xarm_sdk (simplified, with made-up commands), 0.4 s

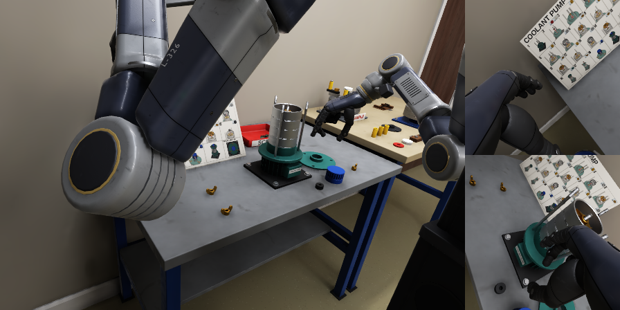R 396 -206 185, 3 3 -100, 65 76 4, 46, tips 16 22 124, 23 98 126, 6 68 125, -10 40 66, -21 39 59. L 383 330 336, 0 0 -100, -100 0 0, 96, tips 15 12 123, 21 -106 124, 4 -106 125, -13 -107 122, -28 -104 102. Base. Camera -221 424 491, 81 -40 -43, -41 -91 8
right.set_servo_cartesian([395.5, -206.1, 184.6, 177.6, 0.2, 139.4])
right.set_gripper_position(410)
right.move_thumb(15.5, 22.1, 124.1)
right.move_index(23.3, 98.4, 126.5)
right.move_middle(6.4, 68.4, 124.9)
right.move_ring(-9.8, 40.5, 65.8)
right.move_little(-21.2, 39.1, 59.4)
left.set_servo_cartesian([382.8, 329.8, 335.9, -179.9, -0.1, -90.2])
left.set_gripper_position(850)
left.move_thumb(15.0, 12.0, 123.1)
left.move_index(21.1, -105.7, 124.2)
left.move_middle(4.0, -106.2, 125.3)
left.move_ring(-12.6, -106.9, 121.5)
left.move_little(-28.2, -104.4, 102.2)
base.move(0.0, 0.0, 0.0)

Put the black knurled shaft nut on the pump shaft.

right.set_servo_cartesian([393.8, -206.8, 90.5, 177.1, 0.1, 143.3])
right.set_gripper_position(340)
right.move_thumb(14.7, 23.0, 124.8)
right.move_index(24.1, 82.0, 125.8)
right.move_middle(6.4, 70.5, 125.5)
right.move_ring(-9.8, 40.2, 66.7)
right.move_little(-21.2, 39.2, 59.5)
left.set_servo_cartesian([382.7, 329.7, 336.0, -179.9, -0.2, -90.2])
base.move(0.0, -0.1, 0.0)
